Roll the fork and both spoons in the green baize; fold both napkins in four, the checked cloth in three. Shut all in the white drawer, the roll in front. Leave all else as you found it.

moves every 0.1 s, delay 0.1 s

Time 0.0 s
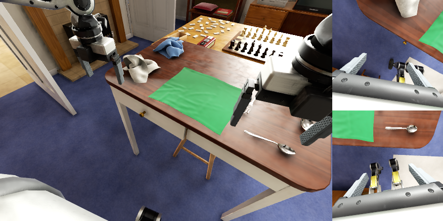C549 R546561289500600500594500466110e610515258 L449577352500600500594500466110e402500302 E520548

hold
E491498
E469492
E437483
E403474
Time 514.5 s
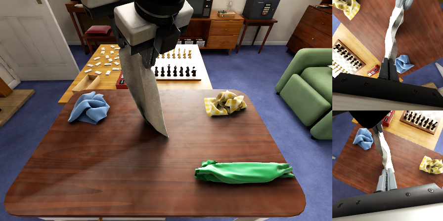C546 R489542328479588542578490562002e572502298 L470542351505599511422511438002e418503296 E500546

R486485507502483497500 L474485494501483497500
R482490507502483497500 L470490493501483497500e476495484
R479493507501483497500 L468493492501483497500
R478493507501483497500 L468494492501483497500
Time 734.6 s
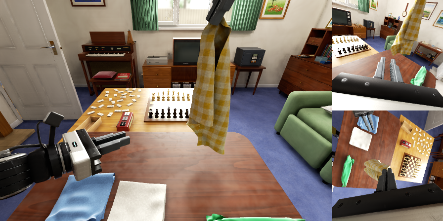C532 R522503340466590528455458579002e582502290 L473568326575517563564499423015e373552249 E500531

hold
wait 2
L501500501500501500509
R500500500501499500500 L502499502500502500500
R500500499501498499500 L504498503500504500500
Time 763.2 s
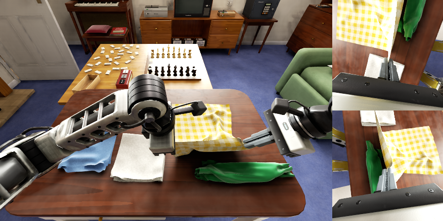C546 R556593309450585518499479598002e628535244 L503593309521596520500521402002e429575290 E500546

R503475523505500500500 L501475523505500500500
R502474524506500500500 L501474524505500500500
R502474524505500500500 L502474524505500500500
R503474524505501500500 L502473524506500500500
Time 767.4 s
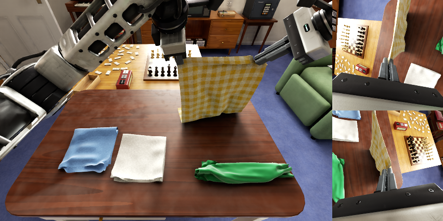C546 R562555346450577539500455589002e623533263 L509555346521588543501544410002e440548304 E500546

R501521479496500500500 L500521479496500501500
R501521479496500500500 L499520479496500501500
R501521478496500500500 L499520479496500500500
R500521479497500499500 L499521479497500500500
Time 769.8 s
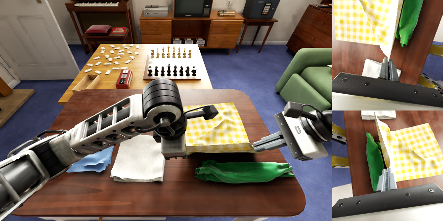C546 R563597306450585515500482598002e629533239 L509597305521596517500517401002e435579289 E500546

hold
hold
R501498502 L500498502
R501495504501500500500 L500495504501500500500
R500492507502499501500 L500492507
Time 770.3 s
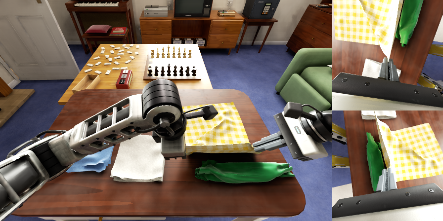C546 R563597306450585515500482598002e629533239 L509597305521596517500517401002e435578289 E500546

R500489510502499501500 L499489510502500500500
R500486514503500501500 L499485514503500500500
R500482517504500501500 L499481518504500500500
R500478520505500501500 L499477521505500500500
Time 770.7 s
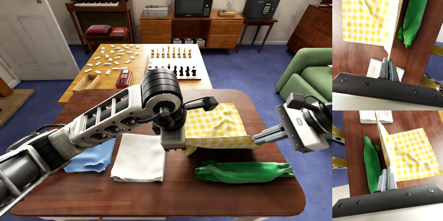C546 R563592310449584518499479598002e629534240 L509592310521596520500520402002e435576291 E500546

R500475523505500502500 L499474523506500500500
R500473525505499502500 L499473524506500500500
R500473525506499502500e498498514 L499473525506500500500
R500473525506500502500e498497514 L498472526506500500500
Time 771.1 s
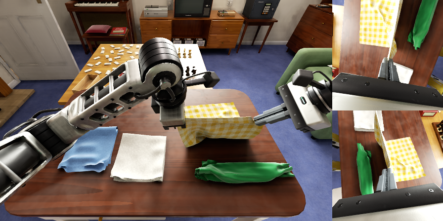C546 R563582320446581523499472596002e628534245 L509581319521594527500528404002e437569296 E500546

R500473526506500502500e497497516 L498472526505500500500
R500474526505499502500 L498473525505500500500
R499474526505499502500 L498472526505500500500
R499474525505499502500 L498473526505500500500
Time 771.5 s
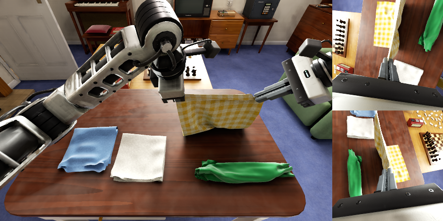C546 R562568332443577530499463593002e626533253 L508568332521591535500536407002e438558301 E500546

R500474526505499502500 L498473526505500500500
R500474527505499502500 L497473526505499500500
R499474527504500502500 L497473526505499500500
R499474526504500502500 L497474527505500500500
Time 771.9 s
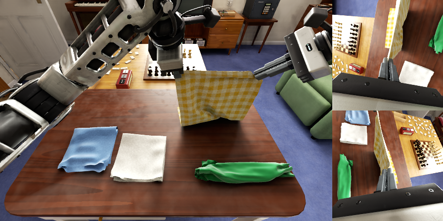C546 R562557344440572534499457590002e623533262 L507556343521589541501542409002e440549304 E500546

R500475526505499502500 L497474527505500500500
R500476526505499502500 L497475526505500500500
R500478525504499502500 L497476525505500500500
R500479524504500502500e489492517 L496478525505500500500e501490500
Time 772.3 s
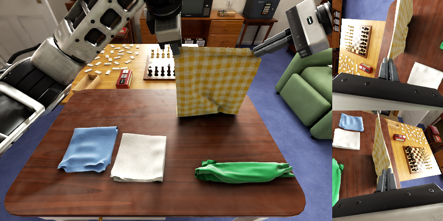C546 R561547353437568537499452588002e620532269 L506546353521586546500547412002e441542306 E500546

R500481524505500502500 L496479524505499500500e505483502
R500482524505500501500 L496481524504499500500
R500484523504499501500 L496483523504499500500
R499486522504499501500 L495485523504500500500
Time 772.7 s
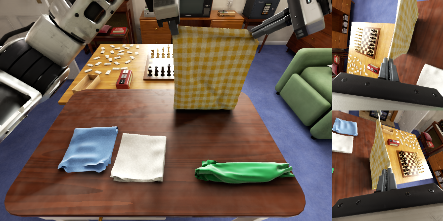C546 R560538365434563540499446584002e613529279 L505536365521583552500553415002e443533307 E500546

R500487522504500501500 L495485523504500501500
R500486522504500501500 L496485522504499501500
R500487522504500501500 L496486522504499500500
R500488521503500501500 L495486522504500500500
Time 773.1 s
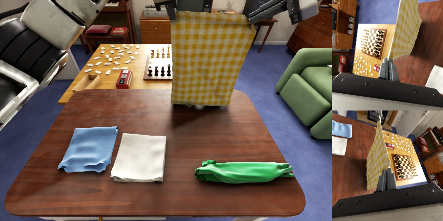C546 R559532374431559542499441581002e606526286 L504530374521580556500558418002e446527306 E500546

R500487521503500501500 L495487521504500500500
R501488519503500501500 L496488518504499500500
R501491516503500500500 L496489516504499500500
R502493513503501500500 L496491514
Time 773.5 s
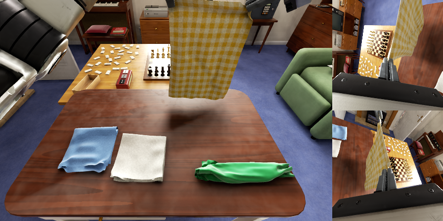C546 R558526382429556543499438579002e598523293 L503524382521577560500562421002e449521306 E500546

R502495511502501500500 L497493511502500501500
R503496508 L498496508
R503498505501501500500 L497498506501499500500
L497499503
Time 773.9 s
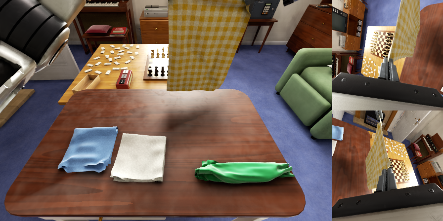C546 R557524386429554544499436577002e593521295 L502522386521576562500563423002e452518305 E500546

R503501501
hold
hold
hold
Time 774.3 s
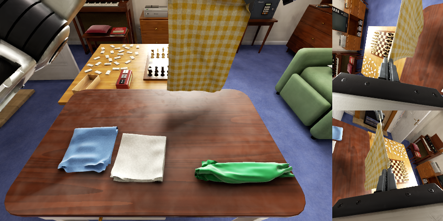C546 R557524387428554545500436577002e593521295 L502521386521575562500564423002e452518305 E500546

E500492
E500476
E500463
E500466
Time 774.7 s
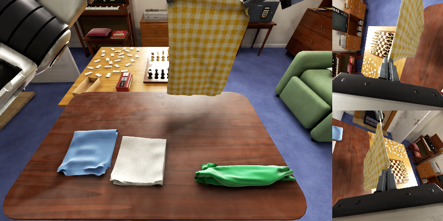C544 R557524386428554545500436577002e593521295 L502522386521575562500564423002e452519305 E500544

hold
hold
hold
hold
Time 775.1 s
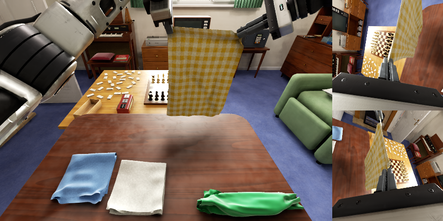C537 R557527385428554545500436577002e593524294 L502524385521575562500564423002e452521304 E500537

hold
hold
hold
hold
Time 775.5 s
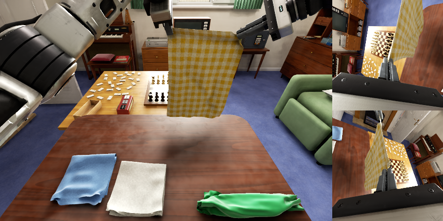C537 R557527385428554545500436577002e593524294 L502525385521575562500564423002e452521304 E500537

hold
hold
hold
hold
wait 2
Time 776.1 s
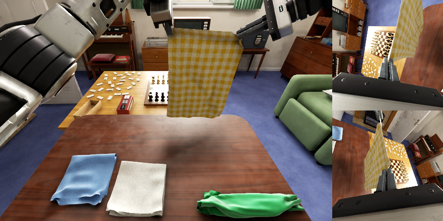C537 R557527385428554545500436577002e593524294 L502525385521575562500564423002e452521304 E500537

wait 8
R503502500 L498502500
R503503500 L499503500
R504505500 L500506500
R504507499499501499500 L501508499
R504510496 L501511497499499500500
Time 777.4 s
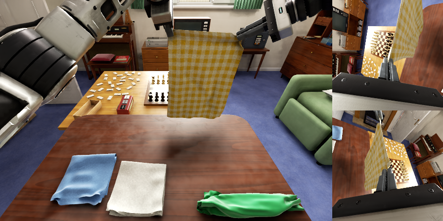C537 R558529385429554545500436577002e594525293 L503526385521575562500564423002e451523304 E500537

R503512493499500499500 L501513494
R503513490498500500500 L501515490498500501500
R502515487 L501516487
R502517484498501500500e522510483 L501518484498500500500
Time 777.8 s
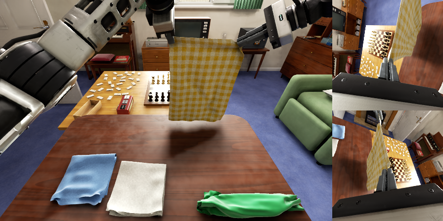C537 R558534381429555543499438578002e600530290 L504532381521577561500562422002e448528305 E500537

R502518481497501500500 L500519481497500500500
R501519479497500500500 L500519479497500500500
R501521478497500499500 L500520479497500500500
R501522478497500499500 L500522479497500500500
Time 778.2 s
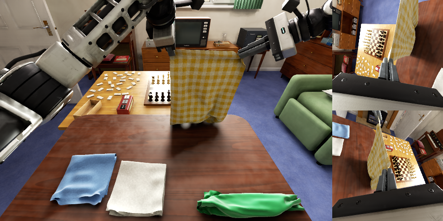C537 R559541373429557542500441581002e609534282 L504540372521579558500559420002e443536305 E500537

R501523478497500500500 L500522479497500500500
R501523478497500500500 L500521479497500500500
R501522478497500500500 L500521479497500500500
R501521478 L500520479497500500500
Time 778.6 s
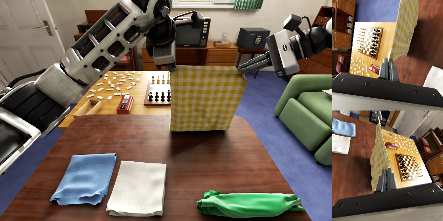C537 R559550364429559539500444583002e615538275 L504549363521581555501556417002e439544304 E500537

R501520477497500500500 L499518478497500500500
R501517475497500500500 L499516477497500500500
R501515475497500500500 L500514476497500500500
R501514475 L500513476497500501500
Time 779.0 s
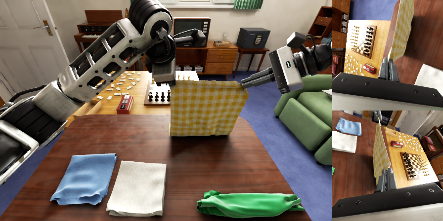C537 R559558354429560537500447585002e620540266 L504556353521583552501553415002e436551303 E500537

R501514474498500500500 L500512475
R501513473497500499500 L500512475498500500500
R500513473497500499500 L499511475497500500500
R500513474497500500500 L499512475497500500500
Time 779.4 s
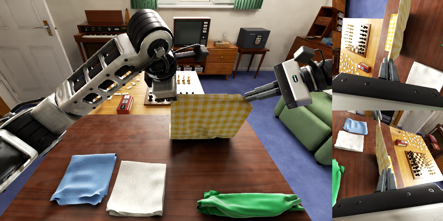C537 R559563343429561536500450586002e624540257 L504562342521585549500550413002e434556301 E500537

R501513474 L500512475497500500500
R501513474498500500500 L500512475e501514495
R501513474497500500500 L500511475498500500500
R500513473497500500500 L500511475497500500500
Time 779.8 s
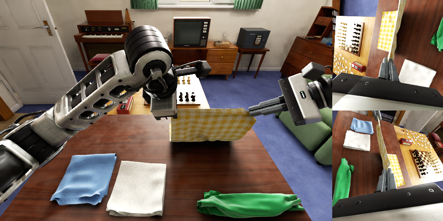C537 R559568333429562534500452588002e627539250 L504566332521586547501548412002e434560300 E500537

R500513473497500499500 L500512476
R501513475497500499500 L500513476497500500500
R501515477497500500500 L500514477496500500500
R501517478496500500500 L500516480496500501500
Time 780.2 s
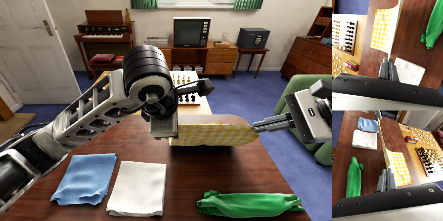C537 R559573323429563532500455589002e629537241 L504572322521588543501544410002e434565298 E500537

R500518480495500500500 L500517482496500501500
R500520483495500500500 L500520484495500500500
R501522486495500500500 L499521486494500500500
R501523486494499500500 L500522487494500500500
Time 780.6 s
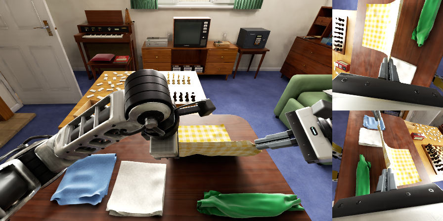C537 R559581315429565527500461592002e629535236 L504580314521590538501538408002e434571295 E500537

R500523487494500500500 L500522487494500500500
R500523487494500499500 L500522488494500500500
R501522487494500499500 L500522488494500500500
R501522488494500500500 L499522488494500500500
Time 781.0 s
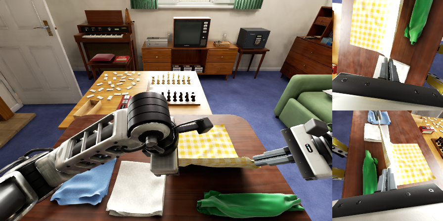C537 R559592309429568521500470596002e629536235 L504591308521594528501529404002e432578290 E500537

R501521488494500500500 L499521488495500500500
R500518490495500500500 L500517490495500500500
R500514492496500499500 L500514492496500500500
R501509495497500499500 L500510495497500500500
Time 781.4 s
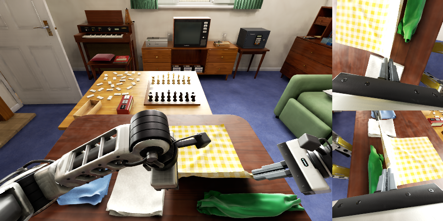C537 R559600304429569515500478597002e629537236 L504598304521595521501522402002e431582286 E500537

R501506496 L500506497
hold
L499501499
R500500500
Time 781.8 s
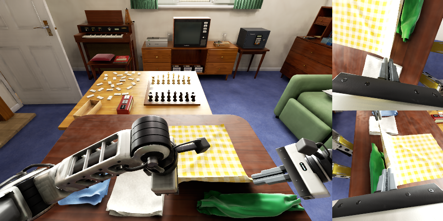C537 R559602303429569514499479598002e629537236 L504600303521596520501521402002e430583286 E500537

hold
hold
E500503
E500516
E500532
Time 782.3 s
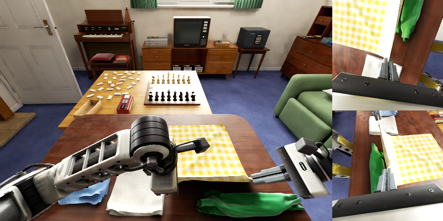C538 R559601303429569514499479598002e629537236 L504600303521596520501521402002e430582286 E500538

E500537
hold
hold
hold
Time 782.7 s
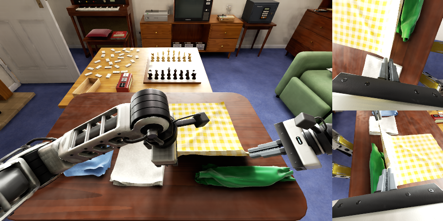C545 R559599305429569514499479598002e629534237 L504597304521596520501521402002e430580287 E500545

hold
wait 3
R501500502499500500500 L500500502499500500500
R501500505498500500500 L500500505498500500500
R501499510498500500500 L500500509497500500500
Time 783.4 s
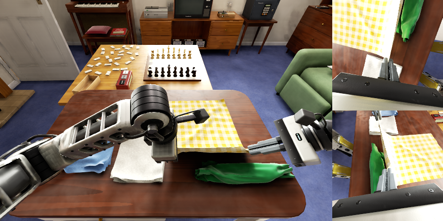C546 R559599305429569514499480598002e629534238 L504597305521596519501520402002e430580287 E500546

R501499513497500500500 L500500512497500500500
R501499516496500500500 L500501516496500500500
R501499518495500500500 L501501519495500500500
R501500519494500499500e496507521 L501502519495500500500
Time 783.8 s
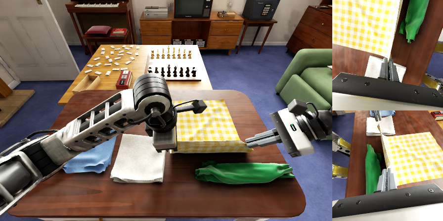C546 R559598311429570510499485599002e628537243 L504597311521597514501514401002e431578288 E500546

R501501519494501499500 L500503519495500500500
R500503520495501500500 L500504520495500500500
R500506519495500500500 L500505520495500500500
R500507519495500500500 L500507519495500500500
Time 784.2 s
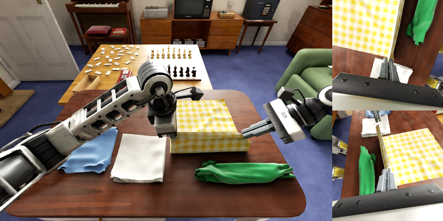C546 R559599321429571504500494600002e625542254 L505599320521598505501505400002e433575291 E500546

R500507519495500500500 L500508519495500500500
R500508518495500499500 L500509518495500500500
R500510518495500499500 L500510517495500499500
R500511516495500500500 L500510516495500500500
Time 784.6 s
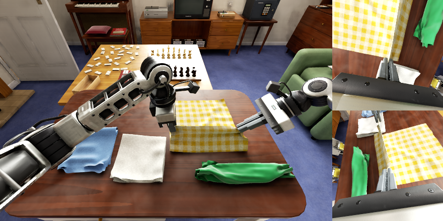C546 R559603329430571498499502600002e621546264 L505603328521598497501497400002e436573293 E500546

R500511515495500500500 L500510516496500500500
R501511515495500500500 L500511515496500500500
R500511514496500499500 L499511514496500500500
R500511513496501499500 L500511513496500500500
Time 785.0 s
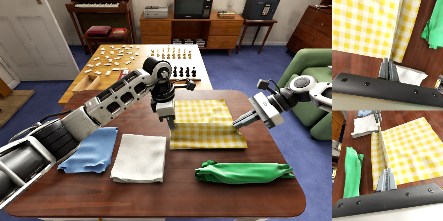C546 R559608335429570493499509600002e615550272 L505608335521597490500490400002e440571295 E500546

R501511511496501500500 L500510511496500500500
R501511510496500500500 L500510510496500500500
R500511509496500500500 L500510509496500500500
R500510508496500499500 L500509508497500500500
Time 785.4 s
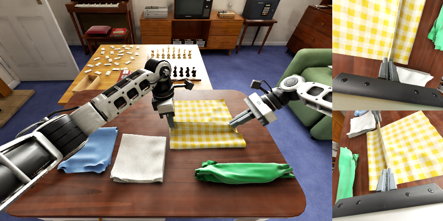C546 R559612340429570489500516599002e610553278 L505612339521596484500484401002e444569296 E500546

R500509506497500499500 L500508507497500500500
R500506505498500500500e491500511 L499507505497500500500
R500505504498500500500 L500506503498500500500
R501503503 L500504503
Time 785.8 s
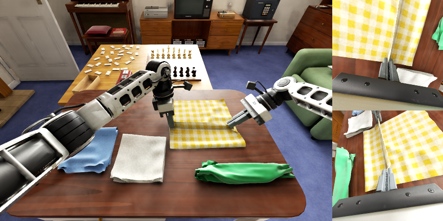C546 R559615342429569486500519598002e606554281 L505615341521596480500480402002e447568297 E500546

R500504502499500499500 L500502502499500500500
R500503501499500500506
hold
hold
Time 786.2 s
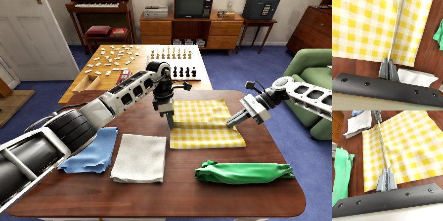C546 R559616343429569485499521598002e604554283 L505616342521595479500479402002e448567297 E500546

R500502499500500499500
hold
R501502500
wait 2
R500502500500500500512 L500500500500500500513
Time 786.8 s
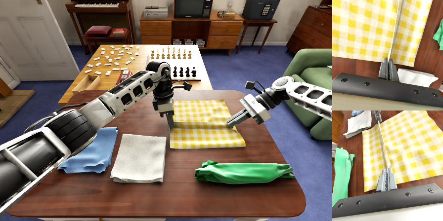C546 R559616343429569485500521598002e604554283 L505616342521595479500479402002e448567297 E500546

R500501500
L500500501
hold
R500499500
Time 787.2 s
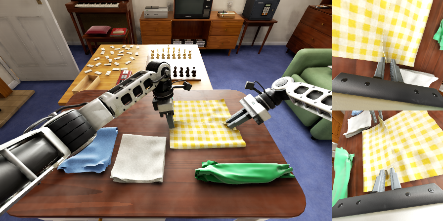C546 R559616343429569485499521598014e604554283 L505616342521595479500479402015e448567297 E500546

R500499500
R500498500 L500499500
R500498500
R500498501 L500499500
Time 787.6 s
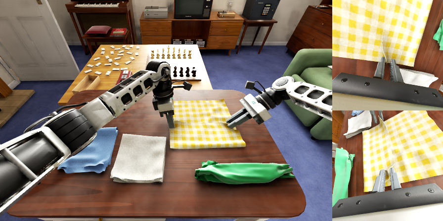C546 R559616343429569485500521598014e604554283 L505616342521595479500479402015e448567297 E500546

L500499500
R500499500
hold
hold
hold
